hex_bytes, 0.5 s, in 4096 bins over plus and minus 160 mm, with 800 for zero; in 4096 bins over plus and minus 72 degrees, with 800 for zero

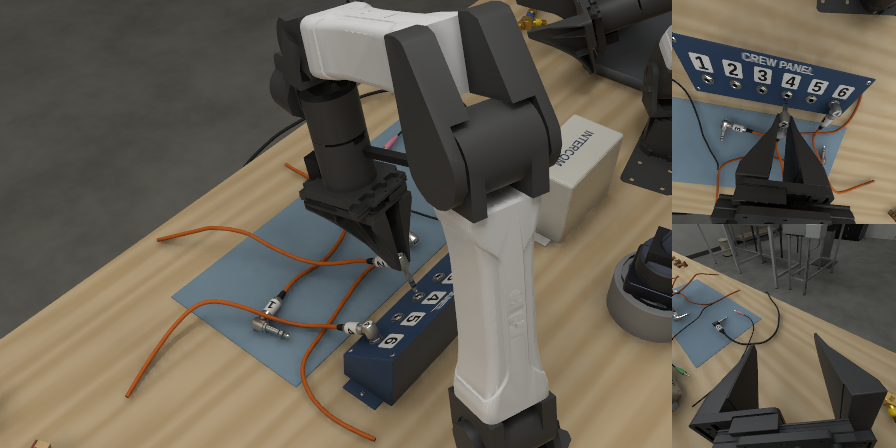R 261 605 1050, -93 36 -2, -7 -13 99, 75. L 49 629 600, 20 97 -17, -65 0 -76, 13. Camera 724, -2 69 72, 100 3 0

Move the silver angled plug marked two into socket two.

8008008008008008000007C25BA7807EE8187FEF71
